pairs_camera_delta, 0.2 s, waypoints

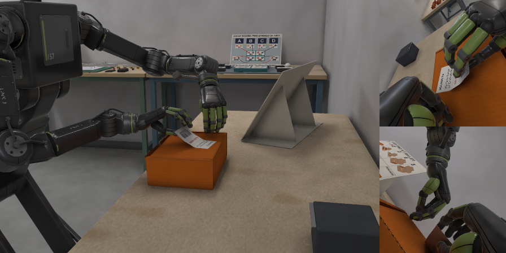R -23 19 1212, 82 57 4, 57 -82 4, 16, tips 13 48 121, 26 80 126, 4 78 125, -13 78 122, -27 69 109. L 59 9 1275, 4 99 16, -10 -16 98, 0, tips 15 -58 118, 22 -46 123, 5 -48 124, -13 -51 122, -27 -53 109. Base. Camera 434, -2 -97 -25

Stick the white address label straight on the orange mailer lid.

R: position x=+0 y=+0 z=+0 grip=+1 thumb thumb_x=+0 thumb_y=+0 thumb_z=-1 index index_x=-3 index_y=+0 index_z=-1 middle middle_x=+0 middle_y=+0 middle_z=+0 ring ring_x=+0 ring_y=+1 ring_z=+0 little little_x=-1 little_y=+0 little_z=+0 | L: position x=+0 y=+8 z=+1 rotation rx=+0.1 ry=+0.0 rz=-0.1 thumb thumb_x=+5 thumb_y=-18 thumb_z=-12 index index_x=-3 index_y=+14 index_z=-8 middle middle_x=+0 middle_y=+8 middle_z=-5 ring ring_x=+0 ring_y=+0 ring_z=+0 | base forward=+0 left=+0 turn_left=+0.0
